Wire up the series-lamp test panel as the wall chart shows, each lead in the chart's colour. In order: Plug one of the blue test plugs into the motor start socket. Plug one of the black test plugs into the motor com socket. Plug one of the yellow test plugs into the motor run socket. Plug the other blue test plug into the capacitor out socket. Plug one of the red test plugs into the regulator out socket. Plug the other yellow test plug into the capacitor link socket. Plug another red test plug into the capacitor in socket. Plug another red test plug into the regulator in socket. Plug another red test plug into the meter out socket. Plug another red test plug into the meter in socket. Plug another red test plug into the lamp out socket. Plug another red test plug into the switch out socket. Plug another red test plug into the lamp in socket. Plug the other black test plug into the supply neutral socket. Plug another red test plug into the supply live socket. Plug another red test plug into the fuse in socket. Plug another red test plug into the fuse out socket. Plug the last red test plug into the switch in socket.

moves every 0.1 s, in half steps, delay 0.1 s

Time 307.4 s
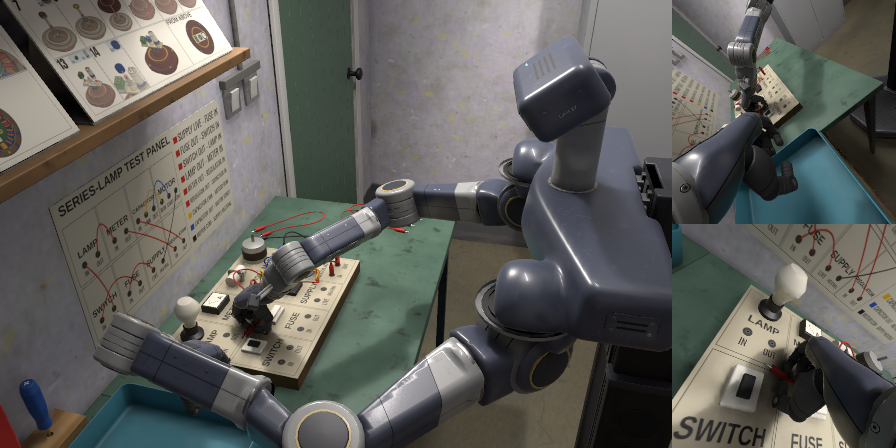C530 R444713501500600500413500549003t518533607i518559608m507543574r490540566l478539560e529657539 L440681421500600500462500408014t517474606i518433608m507456574r490460566l479461560e492641360

Rt500498500i500499500
Rt500504497i500495497m500500499r500501499l500500499
Rt501511494i502490494m500500497r500500497l501500497
R504502501t502515492i503488492
Rt501512493i502488493m500500497r500500497l501501497
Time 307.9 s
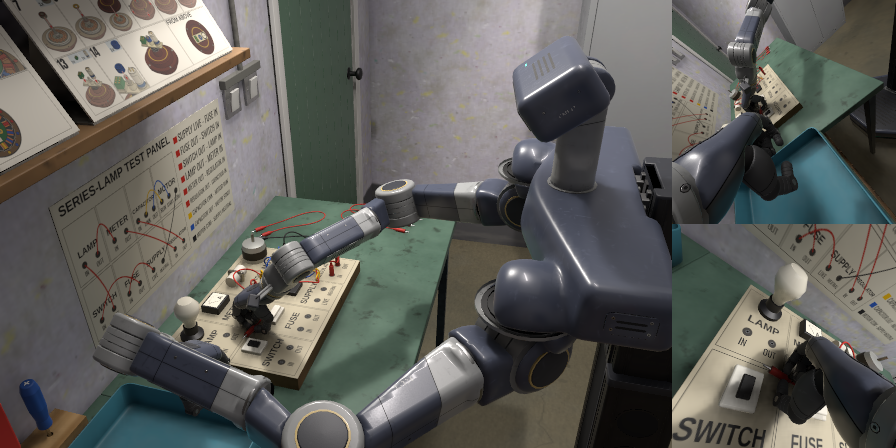C530 R444714502500600500413500549000t518535605i519556606m507544572r491540564l479539558e529657539 L440681421500600500462500408014t517474606i518433608m507456574r490460566l479461560e492641360

Rt502513494i503487494m500500497r500500497
Rm500500497l500500498
R503498499i502487493m500500497r499500497l500500498
R502496501m500500497l500500498
R502492501m500500497r500501497l500501498
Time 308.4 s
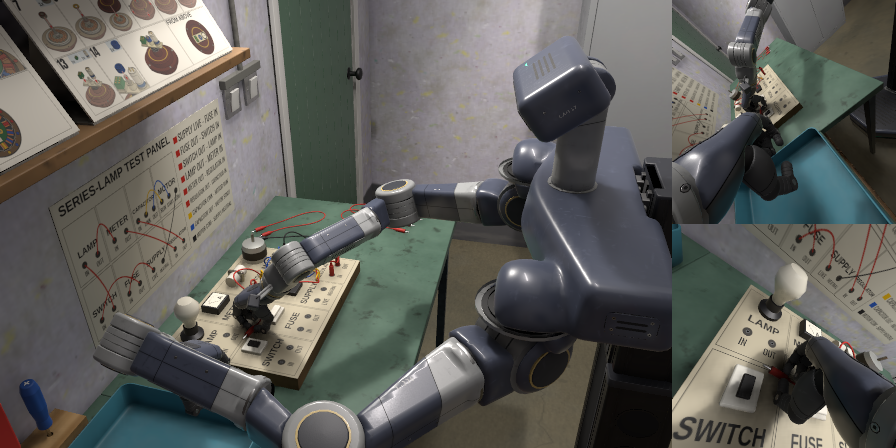C530 R444714501500600500413500549000t518536605i519556607m507544567r490540559l479540554e529657539 L440681421500600500462500408014t517474606i518433608m507456574r490460566l479461560e492641360

R502488501
R504490501m500501497l500501498
Rr499501499
hold
hold
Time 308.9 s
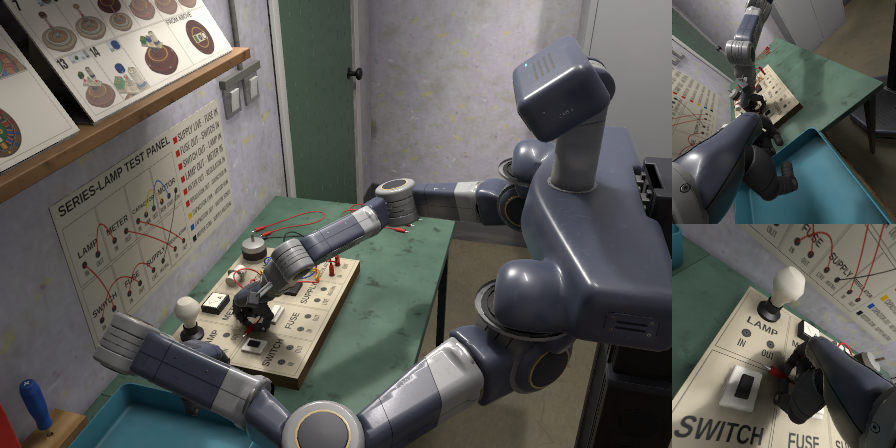C530 R445712501500600500413500549000t518536605i519556607m507545563r490541557l478541551e529656540 L440681421500600500462500408014t517474606i518433608m507456574r490460566l479461560e492641360

Rr500502499l500501499
R502498501
R500498500
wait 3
R500480500
R498460499500498500500
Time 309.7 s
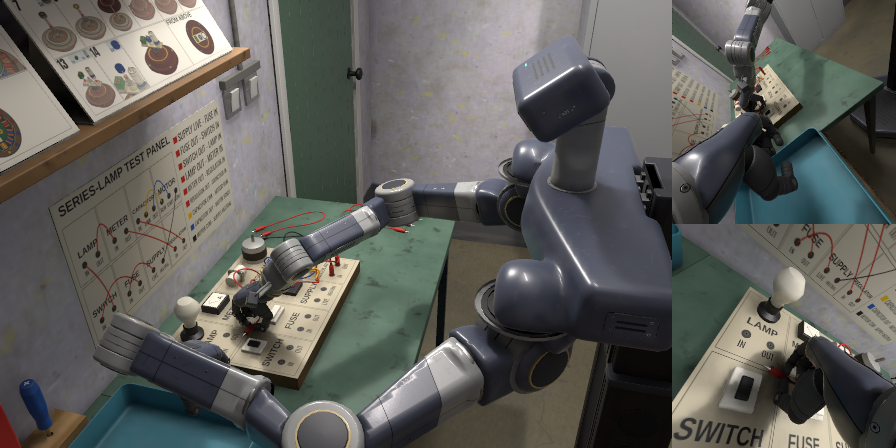C530 R444712501500600500413500549000t518536605i519556607m507545563r490543556l478542550e529655539 L440681421500600500462500408014t517474606i518433608m507456574r490460566l479461560e492641360

R488444493505488498500
R478440489510476495500e480458486
R477450489516466493500
R480466492519458495500
R481478493521456495500
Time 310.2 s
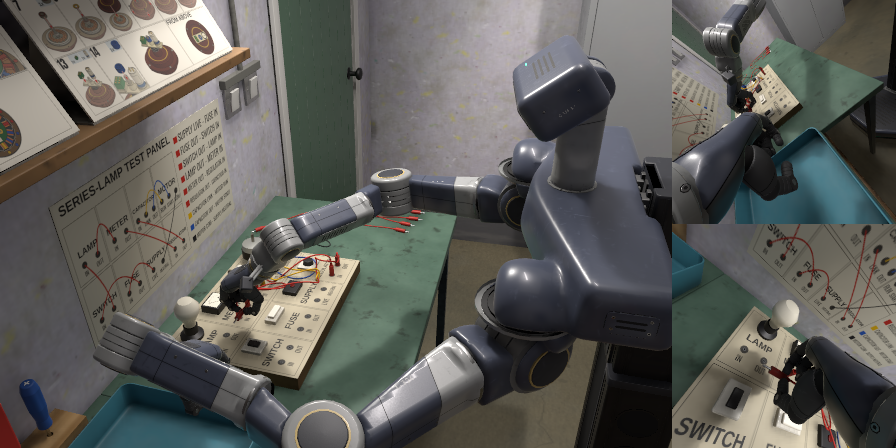C530 R439698499503599510405500531000t518536605i519556607m507545563r490543556l478542550e525647537 L440681421500600500462500408014t517474606i518433608m507456574r490460566l479461560e492641360

R483484495520456497500
R484488496522456500500
R486492497522454500500e498488499
R486494499521454502500e499488502
R483494500522454504500
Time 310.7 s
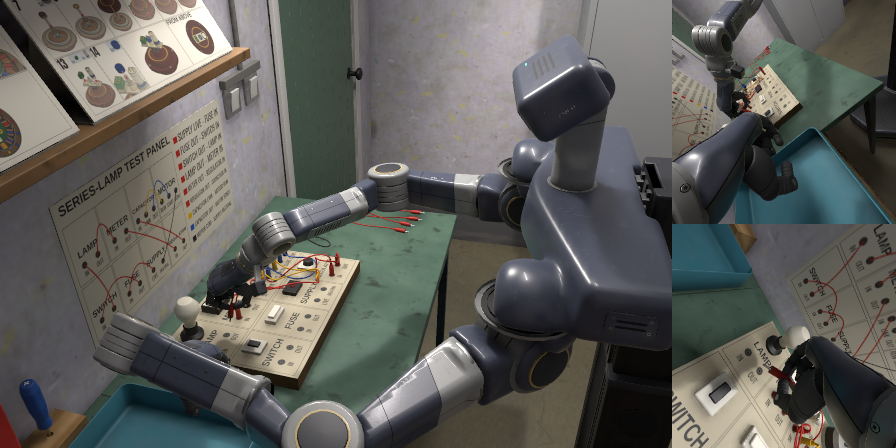C530 R434695499496595530401500488000t518536605i519556607m507545563r490543556l478542550e524643536 L440681421500600500462500408014t517474606i518433608m507456574r490460566l479461560e492641360

R485498500521454506500
R487502501520454508500
R487504501519456512500
R486504503519456512500e511504515
R488506504516456513500e512504518
